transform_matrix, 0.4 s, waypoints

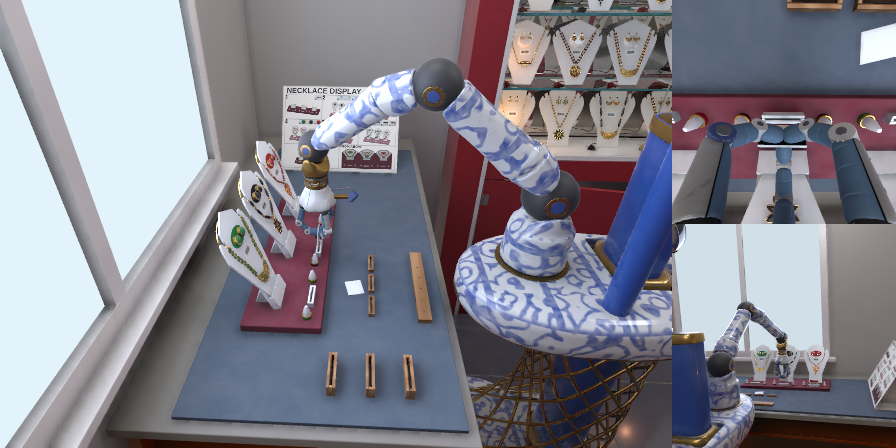R 560 -130 941, -3 1 -100, 49 87 -1, 2, tips 0 -9 132, 7 3 132, -9 5 132. Base. Camera 458 824 1602, 5 -83 -55, -100 -6 -1
matrix: -0.870 0.493 -0.029 0.560 0.493 0.870 0.007 -0.130 0.029 -0.009 -1.000 0.941; gripper: 0.002; thumb: 0.000 -0.009 0.132; index: 0.007 0.003 0.132; middle: -0.009 0.005 0.132
base: 0.000 0.000 0.000

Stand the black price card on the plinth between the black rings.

matrix: -0.872 0.487 -0.050 0.560 0.487 0.873 0.006 -0.129 0.047 -0.019 -0.999 0.921; gripper: 0.000; thumb: 0.000 -0.002 0.128; index: -0.003 -0.002 0.124; middle: 0.002 -0.001 0.124
